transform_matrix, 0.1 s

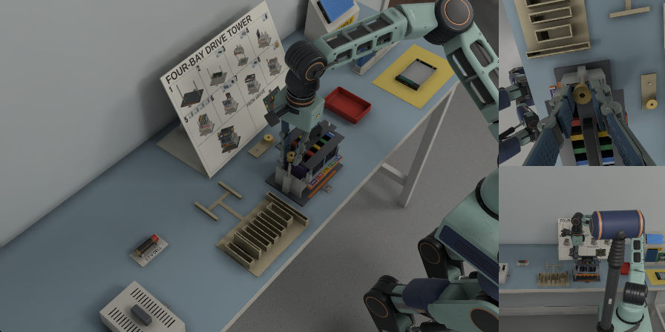R 444 321 153, 0 1 -100, 97 22 0, 23. Base. Camera -147 1064 1212, 45 -46 -76, -68 -73 4
matrix: -0.222 0.975 0.000 0.444 0.975 0.222 0.009 0.321 0.009 0.002 -1.000 0.153; gripper: 0.023
base: 0.000 0.000 0.000

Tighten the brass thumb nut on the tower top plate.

matrix: 0.263 0.965 -0.006 0.444 0.965 -0.263 0.001 0.318 -0.001 -0.006 -1.000 0.152; gripper: 0.014
